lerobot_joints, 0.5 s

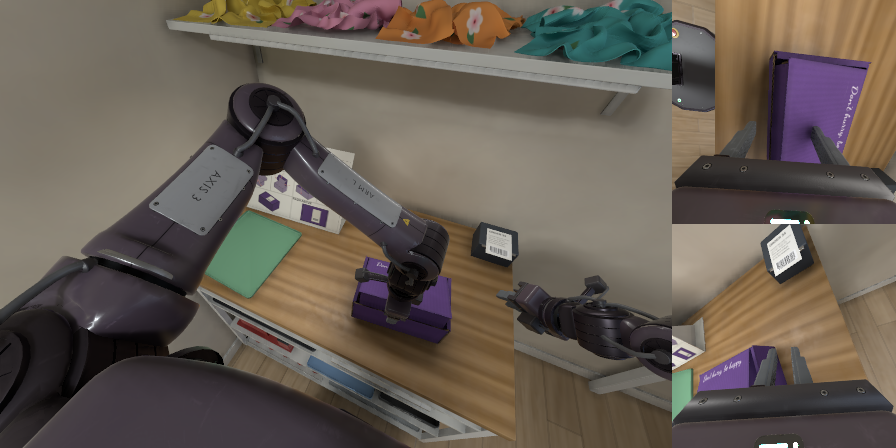R joints 87 67 -113 110 -27 -15 -41, 546 -222 168, 54 31 -79, -15 -88 -44, 20. L joints 101 9 -123 103 -59 -7 99, 439 19 138, 19 2 -98, 98 11 19, 79. Torso joints 821. Base. Camera 128 33 731, 61 29 -74, 43 -90 0
{"right_j1.pos": 87.5, "right_j2.pos": 67.0, "right_j3.pos": -113.1, "right_j4.pos": 110.1, "right_j5.pos": -27.3, "right_j6.pos": -14.8, "right_j7.pos": -41.0, "right_grip.pos": 18, "left_j1.pos": 101.4, "left_j2.pos": 9.0, "left_j3.pos": -122.8, "left_j4.pos": 102.9, "left_j5.pos": -59.0, "left_j6.pos": -6.6, "left_j7.pos": 98.6, "left_grip.pos": 71, "t1.pos": 821.5, "forward.pos": 0.0, "left.pos": 0.0, "turn_left.pos": 0.0}

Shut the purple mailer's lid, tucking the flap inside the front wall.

{"right_j1.pos": 76.5, "right_j2.pos": 66.8, "right_j3.pos": -111.5, "right_j4.pos": 101.9, "right_j5.pos": -3.5, "right_j6.pos": -9.6, "right_j7.pos": -35.2, "right_grip.pos": 22, "left_j1.pos": 98.8, "left_j2.pos": 9.6, "left_j3.pos": -123.1, "left_j4.pos": 95.9, "left_j5.pos": -57.3, "left_j6.pos": 5.3, "left_j7.pos": 92.2, "left_grip.pos": 71, "t1.pos": 821.2, "forward.pos": -0.1, "left.pos": 0.0, "turn_left.pos": 0.0}
